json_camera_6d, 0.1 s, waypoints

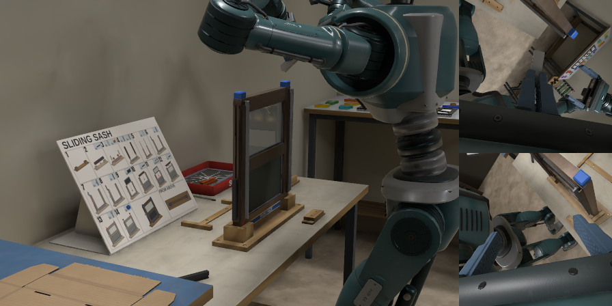R 273 -293 1748, -31 83 -46, -55 24 80, 102. L 141 -240 1526, 33 52 78, -8 -81 58, 4. Base. Camera 558, 0 -98 -21
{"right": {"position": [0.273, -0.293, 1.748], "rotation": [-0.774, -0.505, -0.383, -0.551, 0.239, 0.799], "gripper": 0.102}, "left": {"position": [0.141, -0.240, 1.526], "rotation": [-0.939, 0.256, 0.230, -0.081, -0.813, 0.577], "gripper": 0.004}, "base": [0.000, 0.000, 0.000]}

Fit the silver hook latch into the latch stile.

{"right": {"position": [0.293, -0.297, 1.782], "rotation": [-0.773, -0.500, -0.390, -0.554, 0.234, 0.799], "gripper": 0.102}, "left": {"position": [0.085, -0.198, 1.434], "rotation": [-0.613, 0.775, -0.154, -0.699, -0.442, 0.562], "gripper": 0.000}, "base": [0.000, 0.000, 0.000]}
